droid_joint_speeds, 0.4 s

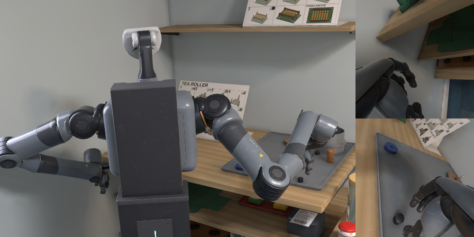R joints -48 28 59 127 86 -83 -43, 199 -554 859, 0 1 -100, 97 26 0, 36, tips 17 21 123, 26 73 124, 6 73 124, -13 41 66. L joints -5 76 -48 132 -2 -54 85, 401 258 723, 0 0 -100, -100 -9 0, 16, tips 18 -24 107, 26 -69 109, 6 -44 75, -13 -40 67. Torso joints 596. Base. Camera -1278 -102 1530, 96 1 -29, -1 -100 -7

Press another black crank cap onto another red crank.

[-0.04, -0.12, -0.08, 0.09, -0.09, 0.07, -0.05, 0.63, 0.000, 0.000, 0.000, 0.000, 0.000, 0.000, 0.000, 0.000, 0.000, 0.000, 0.000, 0.000, 0.00, 0.00, 0.00, 0.00, 0.00, 0.00, 0.00, 0.83, 0.000, 0.000, 0.000, 0.000, 0.000, 0.000, 0.000, 0.000, 0.000, 0.000, 0.000, 0.000, 0.000, 0.000, 0.000, 0.000]
